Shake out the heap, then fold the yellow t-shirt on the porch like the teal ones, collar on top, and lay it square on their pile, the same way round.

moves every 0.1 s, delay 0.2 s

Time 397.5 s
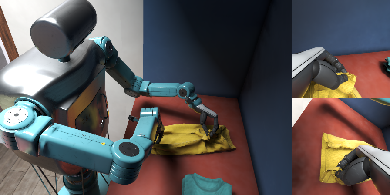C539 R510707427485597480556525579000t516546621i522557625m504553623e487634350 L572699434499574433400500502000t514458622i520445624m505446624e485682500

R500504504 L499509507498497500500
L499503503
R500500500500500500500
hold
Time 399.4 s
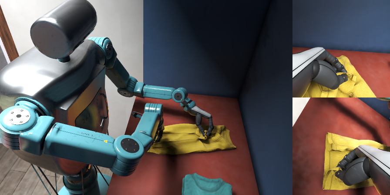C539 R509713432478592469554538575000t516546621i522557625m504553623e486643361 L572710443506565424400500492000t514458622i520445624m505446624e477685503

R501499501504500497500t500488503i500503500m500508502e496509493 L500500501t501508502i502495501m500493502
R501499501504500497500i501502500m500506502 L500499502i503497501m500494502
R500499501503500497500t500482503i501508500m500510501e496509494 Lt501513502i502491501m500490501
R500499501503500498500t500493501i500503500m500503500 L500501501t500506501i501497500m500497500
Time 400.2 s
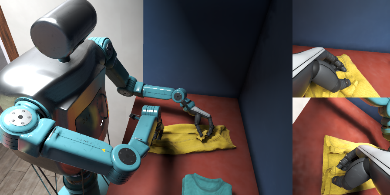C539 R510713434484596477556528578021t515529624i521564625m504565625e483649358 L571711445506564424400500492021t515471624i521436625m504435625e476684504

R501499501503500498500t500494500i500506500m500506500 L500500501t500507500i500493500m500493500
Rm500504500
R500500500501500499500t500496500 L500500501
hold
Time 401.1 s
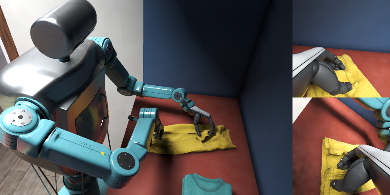C539 R510713435488598482557521580036t515522624i521572625m504572625e482650354 L571711446506564424400500492036t515479624i521428625m504428625e476684505

R500479498504503497500 L500475514514504500500
R501479498503505497500 L501477515515505500500
R502482497503508497500 L500481514515505499500
R504483495502509497500 L500484513515506499500
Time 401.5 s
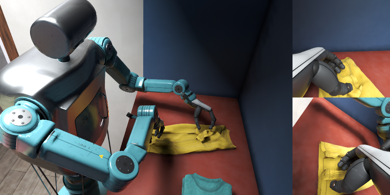C539 R510706435491599488559516579041t515519624i521575625m504575625e482649351 L571703451504575433400501496041t515481624i522425626m504425625e479681509

R505485493502510498500 L499485512514506499500
R506485492502510498500 L499486512514506499500
R508486490502510498500 L499487511515506498500
R510487488501510498500 L499488510515506498500
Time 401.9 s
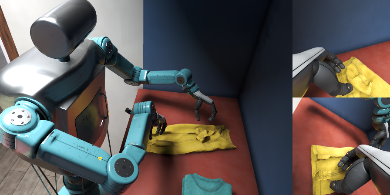C539 R512698433493599492570510571041t515519624i521575625m504575625e482648347 L571696457500587451400502504042t515482624i522424626m504425625e485675515

R511488486501510498500 L499490510514506499500
R513489485502510498500 L499491509514506499500
R514491483502510497500 L498493508515505499500
R515493481502510497500 L498494507515505498500
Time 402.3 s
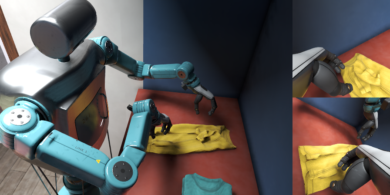C539 R516692428496600496580506560041t515519624i521575625m504575625e482646344 L571691463499596471401503513042t515482624i522424626m504425625e489669519

R515495481502509498500 L498496506514506498500
R514497484501508498500 L498498504512505499500
R511498488501506499500 L499499502508503500500
R506499493 L500499501504502500500
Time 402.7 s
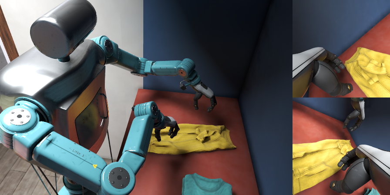C539 R521690421498600499587502549041t515519624i521575625m504575625e480645338 L570689466500599490402502520042t515482624i522424626m504425625e493665520

hold
hold
hold
R501500495500501499500 L500501493500503500500
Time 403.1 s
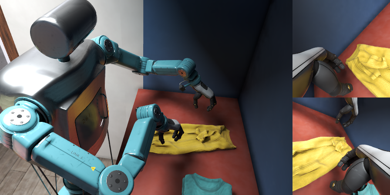C539 R525689417500600500590500543041t515519624i521575625m504575625e480645336 L570688467500600500403500525042t515482624i522424626m504425625e495664520

R502500489500503499500e496504493 L500501486500507500500
R504501482500504500500 L501502478500511500500
R505501477500505501500 L501503472500514500500t500501500m500499500
R506500474500506500500 L501502469500516500500
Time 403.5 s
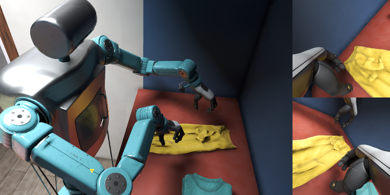C539 R526689414500600500591499541041t515519624i521575625m504575625e479645335 L570689464500600500405500532042t515482624i522424626m504425625e496664519

R506500474500506500500 L501502469500517500500i500499500
R506500474500505500500 L501502469500517500500
R507500475499505500500 L501503469500516500500t500501500m500499500
R506500475499506500500 L501503469499516499500
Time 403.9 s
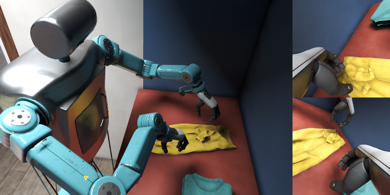C539 R528689403500600500594500533041t515519624i521575625m504575625e476645328 L570690451500600500415499553043t515482624i522424626m504424626e500664512

R506500475500506500500 L502502470499516499500t500501500i500499500
R506500474500505500500 L501502470500516500500
R506500474500505500500 L501502469500516500500t500501500
R506500474500506500500 L501503469500516500500
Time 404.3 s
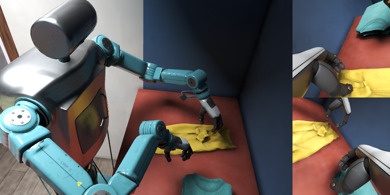C539 R531689392500600500597500526041t515519624i521575625m504575625e472644322 L571691437500600500430500572045t515483624i522423626m504423626e505664504

R506500475500506500500 L501503470500516500500m500499500
R506500475500506500500 L501502470499516500500
R506500475500506500500 L502502469499516500500t500501500i500499500
R506500474500505500500 L501503469500516500500
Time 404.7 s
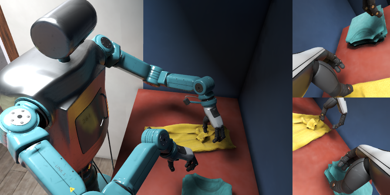C539 R534689381500600500598500517041t515519624i521575625m504575625e468643317 L571692424500600501450500586046t515484624i522423626m504422626e510662494

R506500473500505500500 L501502469500516500500m500499500
R506500473500506500500 L501502469500516500500
R506500474500506500500 L501502469500516499500t501501500i499499500
R506500474500506500500 L501503469500516499500
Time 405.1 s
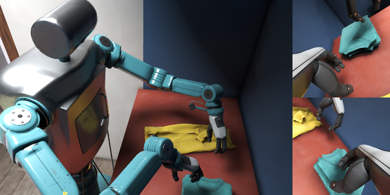C539 R536689372500600500599500511041t515519624i521575625m504575625e465641312 L572693413500600500469500595047t515484624i522422626m504422626e515659482

R505500474500506500500 L501502470500516500500i500499500
R504501478500504500500 L500501475500513500500t500501500
R503501484500503500500 L500501481500509499500
R502500492 L500501490
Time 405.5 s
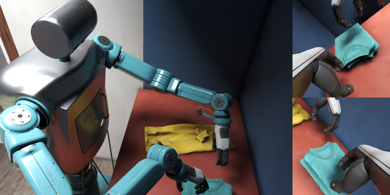C539 R539689361500600500600500502041t515519624i521575625m504575625e461640309 L572695400500600500492500600049t515485624i521421625m504421626e518651467

L500500496500501500500
R499500499
R499500499
hold
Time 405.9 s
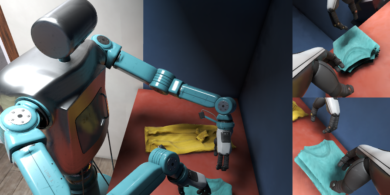C539 R540689357500600500600500499041t515519624i521575625m504575625e460640308 L572695395500600500501500600049t515485624i521421626m504421626e518647460

hold
R500500498
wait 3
B501501505
B507504518
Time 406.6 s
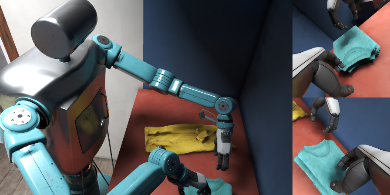C539 R540689357500600500600500499041t515519624i521575625m504575625e460640308 L572695395500600500501500600049t515485624i521421626m504421626e518647460

B514509534
B520513549
B524515558
B524516561
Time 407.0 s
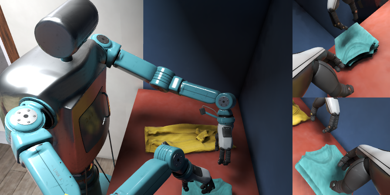C539 R546689364500600500600500504041t515519624i521575625m504575625e470640311 L577695404500600500495500600049t515485624i521421626m504421626e520647467

B522515556
B518511545
B512507529
B504503512
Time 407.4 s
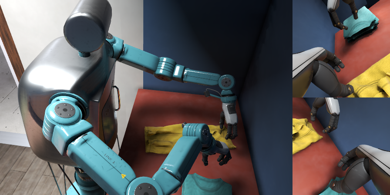C539 R566689389500600500598500520041t515519624i521575625m504575625e502640327 L589695434500600500479500598050t515485624i521421626m504421626e523647489

hold
hold
hold
hold
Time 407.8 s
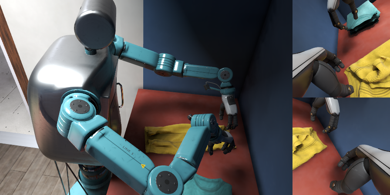C539 R573689402500600500596500528041t515519624i521575625m504575625e511640332 L593695448500600500472500596050t515486624i521421626m504421626e523647495

hold
hold
L496513500501503497500
L493527499502505493500
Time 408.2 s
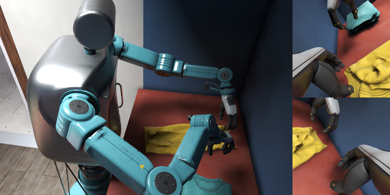C539 R572689402500600500596500527041t515519624i521575625m504575625e510640332 L593695448500600500472500596050t515486624i521421626m504421626e523647495

L491534499502506492500
L491532500501506492500
L494528500501504495500
L498524500
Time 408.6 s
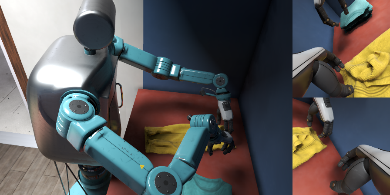C539 R573689402500600500596500528041t515519624i521575625m504575625e510640332 L591704448508600502478500598050t515486624i521421626m504421626e519654497

L500518500
L500513500
L500507500
hold
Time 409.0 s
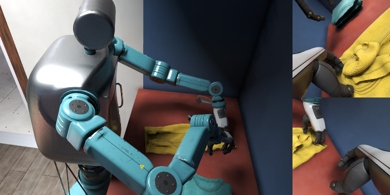C539 R573689402500600500596500527041t515519624i521575625m504575625e510640332 L589714448512599502482500598050t515486624i521421626m504421626e517658496

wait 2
Lt500503500i500497500m500497500
hold
Li500496500
hold
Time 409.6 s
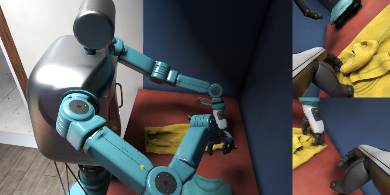C539 R573689402500600500596500528041t515519624i521575625m504575625e510640332 L589716448512599502481500598050t515486624i521421625m504421626e517658495

Lt500503500i499496500m500497500
Li499496500
hold
L501500499
Lt500503500i500496500m500497500
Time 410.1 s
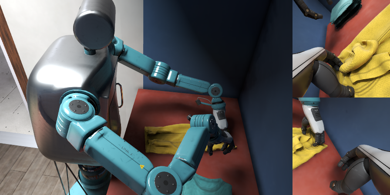C539 R573689402500600500596500528041t515519624i521575625m504575625e510640332 L589716448512599502481500598059t515490624i520415626m504416626e517658495

hold
Li501497499
hold
Lt500503500i501498500m500497500
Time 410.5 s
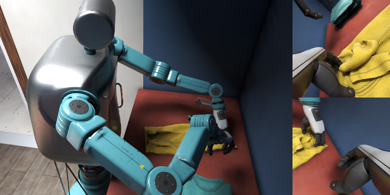C539 R573689402500600500596500528041t515519624i521575625m504575625e510640332 L590716447512599502481500598064t515492624i520412626m504414626e517658495

Li500499501
Lt500503500
Li500501500
Lt500504500i500498500m500497500
hold
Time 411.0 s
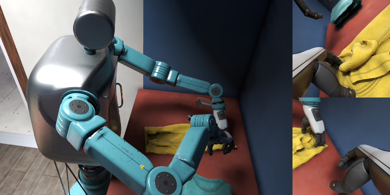C539 R573689402500600500596500528041t515519624i521575625m504575625e510640332 L590716447512599502481500598069t515494624i521410626m504411625e517658495

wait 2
Lt500503500i500497500m500497500
L500500499
Lt500504500i500497500m500497500
Lt500503500i500497500m500497500
Lt500504500i500496500m501496500
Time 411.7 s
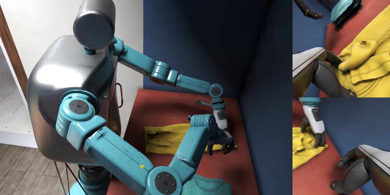C539 R573689402500600500596500528041t515519624i521575625m504575625e510640332 L590716447512599502481500598079t515500625i521406626m504406626e517658495

Lt500504500i500496500m501496500
Lm500497500
hold
Lt501503500i500497500m500497500
hold
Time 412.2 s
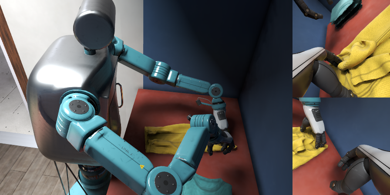C539 R573689402500600500596500528041t515519624i521575625m504575625e510640332 L590716447512599502481500598089t515505625i521401626m504401626e517658495

L500500499t500503499i500497499m500496499
Lt500503499i500498499
Lm500497500
hold
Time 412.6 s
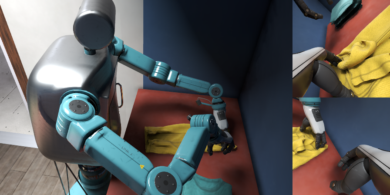C539 R573689402500600500596500528041t515519624i521575625m504575625e510640332 L590716447512599502481500598095t515508624i521398625m504398625e517658495

hold
hold
hold
hold
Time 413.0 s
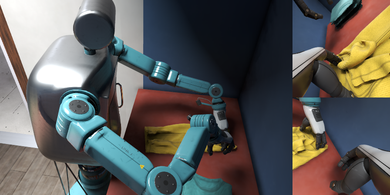C539 R573689402500600500596500528041t515519624i521575625m504575625e510640332 L590716447512599502481500598096t515510624i522397625m504395625e517658494

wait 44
L500493500m500501500
L499484501t500498501i500502501m500503500
L499478504m500503500
L500477506
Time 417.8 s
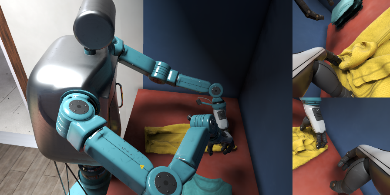C539 R573689402500600500596500528041t515519624i521575625m504575625e510640332 L590714447512599502481500598096t515510623i522396625m504396625e517658495

L500484504m500501500
L500494502
hold
hold
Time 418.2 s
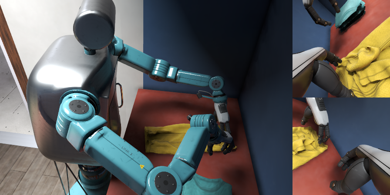C539 R573689402500600500596500528041t515519624i521575625m504575625e510640332 L589706449512599502481500598095t515508624i521398626m504398625e517657499

R503501503 L501499503499496500500t500498500i500501500m500501500
R508502506500499500500 L502497506499492501500t500491502i499505501m500503500
R512504509500498500500 L503496510499488501500t500496500i500504500m500505500
R515505512500498500500 L503494511499485502500t500493501i500504501m500503500
R516505513500498500500 L504494512499483502500t500482501i500511501m500506500
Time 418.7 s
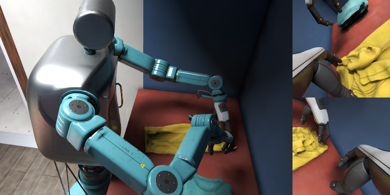C539 R573689402500600500596500528041t515519624i521575625m504575625e511640334 L590706449512599502477501597092t515507625i521400626m504399625e517658501

R516506514500498499500 L504495512499483502500t500500499i500501499m500504500
R515507514500498499500 L504497511499483502500t500503498m500505500
R514507514500498500500 L505496510499483502500t500505498i500498498m500505500
R514506514500498500500 L505497509500483502500t500498499i500503499m500505500
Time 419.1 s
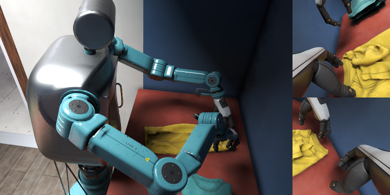C539 R581691408500600500595500531041t515519624i521575625m504575625e515641341 L591703455508600503454501589070t515492626i521410627m504406625e514660505

R513507515 L504499508500483501500t500495500i500505500m500505500
R513508515500499499500 L504500506499483501500t500494500i500507500m500505500
R513508515500498499500 L504500506498483501500t500494501i500505501m500502500
R513508515 L505500505498483501500t501482499i500512500m500506499
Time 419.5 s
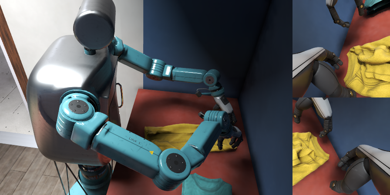C539 R586694413499600500594501533041t515519624i521575625m504575625e518641349 L593702458505600504435500576072t515496624i521409625m504411625e513662507

R512509515500499500500 L505501505499483501500t500496500i500504500m500504500
R512509516500498500500 L505501504499483501500t500498500i500504500m500505500e499501499
R512509516 L505501504499483501500t499500500i500504500m500504500
R511509516500499499500 L505502504499483500500t500497500i500505500m500505500
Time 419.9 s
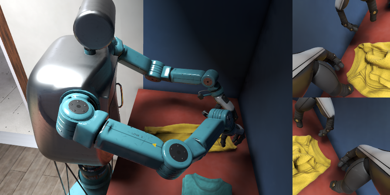C539 R592698421500600500593500535041t515519624i521575625m504575625e521642358 L595702461502600502416500555049t516483624i521420625m504417625e512663507

R510510515500498499500 L505503502499483500500t500496500i500505500m500505500
R508509513 L504503501499486501500t500497500i500503500m500504500
R506506509 L503502501499490501500t500492499i500506499m500502500
R503503505 L502501500t501485497i500510498m500504499
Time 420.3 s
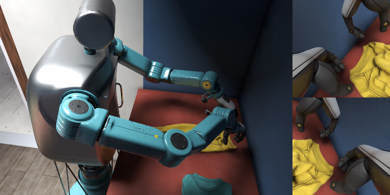C539 R597702428500600500592500538041t515519624i521575625m504575625e522643369 L597703462501600501405501532044t515483624i521424625m504423625e511664505

Lt500499500i500501500m500501500
Lt500506501i500496501
hold
R501501500t500498500i500501500m500501500 L501501500t500506500i500496500m500498500
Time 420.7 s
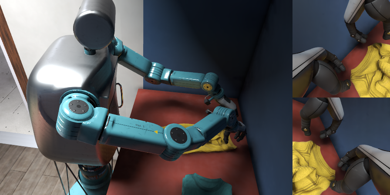C539 R598704430500600500592500539041t515519624i521575625m504575625e522643374 L598704463500600500403500523028t516472623i521432624m504426624e512664503

R507507502500503501500 L506507497501505502500i500497500
R511513503500505502500t500499500m500501500 L510513494501510503500t500502500
R508518503 L508518495500508502500
R503521501 L503520498
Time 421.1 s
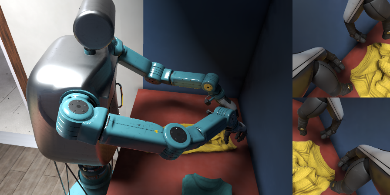C539 R599705430500600500593500537043t515518624i521575625m504576625e522643376 L599705462499600500403499526042t515482624i521425625m504425625e513663502

R501519500500501500500 L499519499500501500500
R501516500 L499517500
R501513500 L500514501
R500509500 L500510500
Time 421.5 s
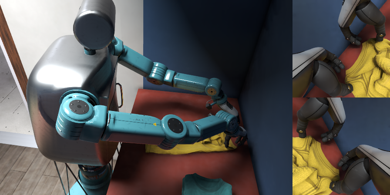C539 R602713431498600500594502534044t515517624i521576625m504576625e520645387 L601713461497600501406497533044t515483624i521424625m504424625e514662499

R500505500 L500505500
hold
hold
Rt501500500
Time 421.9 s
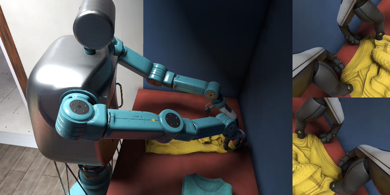C539 R602717431498600500594502534044t515517624i521576625m504576625e518645393 L601717461497600501406497533044t515483624i521424625m504424625e514662498

Rt501503500i500498500m500498500 Lt500498500i500502500m500502500
R499502500t501508499i500496499m500497499 Lt500493499i500505499
R499502499t502517497i499490498m500494498 L499501500t501483497i500510498m500504499
R498502499t503529492i499483496m500491497 L498500500t502472493i499517496m500508498
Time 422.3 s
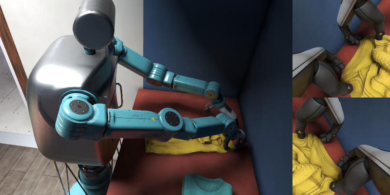C539 R602717431498600500594502534044t515517624i521575625m504576625e518645394 L601717461497600501406497533043t515482624i521424625m504424625e514662498

R498502499t504534488i499479494m500488497 L498500501t503467488i499521494m500512497
R498502499t503526490i500483495m500489498 Lt503475490i499518495m500512498
R498501499t501513495i500489497m500491499 L498500501t501488496
R498500499t501509498i500490498 L498500501t501493498i500509498
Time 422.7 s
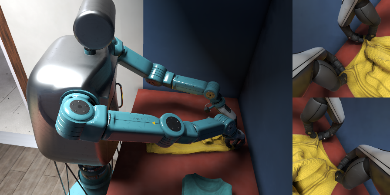C539 R601717431498600500594502534003t517544618i520559622m504564622e519646389 L600717461497600501406497533002t517455618i520441622m504435622e513663498

R498501499t500506499m500496500 L498501501t501495499i500508498m500502500
R498501499t500504499i500491498 L498501501t500498500i501507499m500501501
R498501499t499502500i500492498m500497500 L498501501t500498500m500502501
R498501499t499501500i500493498 L498501501i500508498
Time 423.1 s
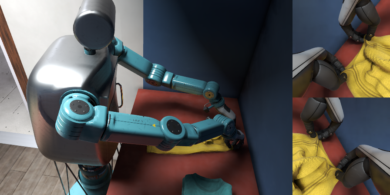C539 R600717430498600500594502534000t517545619i521560623m504560623e519647386 L599717461497600501406497533000t517455619i520441623m504440622e513664499

R498501499t499504500i499492498m501497500 L498501501t500495499i499509498m500503500
R498501499t500510497i499489497m501495499 L498501501t501491497i499511496m500504499
R498501499t501515494i499486495m501494498 L498501501t501486495i499514495m500505498
R498502499t502522489i499480491m500491496 L498501501t502479490i499519492m500508497
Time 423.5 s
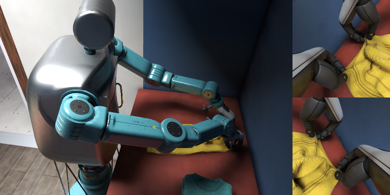C539 R599717430498600500594502534000t517544621i521558624m504558624e519647384 L598717462497600501406497533000t516456620i521442625m504442624e512665500

R498502499t502521489e502498495 L498501501
R498502499t501519490i498481492e502498496 Lt502481491
Rt501517492i496483493m500493497 Lt502483492i500518492m501505498
Rt500515494i496485494m501494498 Lt502485494i500517494m501504499
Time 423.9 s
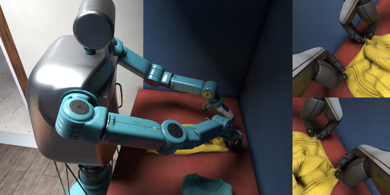C539 R599717430499600500594501534000t518545621i524558625m504556623e520647382 L598717462497600501406497533000t516455621i520441625m504445623e511665501

Rt501518492i496482493m501493498 Lt502482492i500519492m500505498
Rt503525486i497477489m501490496 Lt503474486i498525489m500509496
Rt504527485i498475488m500489495 Lt503472484i498526487
Ri499474488 L500502500m501508496
Rt504528484 Li497526487
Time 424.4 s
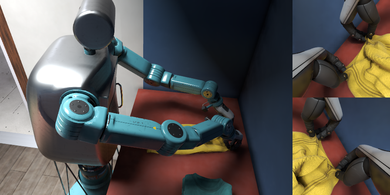C539 R598717430498600500594502534000t516545621i520558625m504555624e520647381 L598717462497600501406497533000t517454621i523442625m504447623e511665501

Rm502489495 Li498527487
Ri498474487 Lm500508496
hold
Rt504529483 Lt503472484
